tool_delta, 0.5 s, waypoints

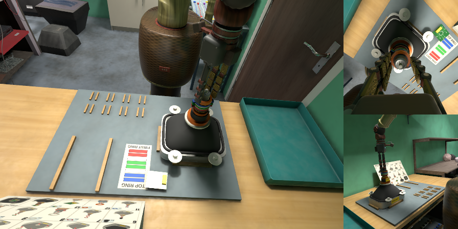R 138 357 406, 0 100 1, -75 1 -66, 46. Base. Camera 1400, 8 75 66, 99 -10 0

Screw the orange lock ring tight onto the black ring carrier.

R499500501500501620493
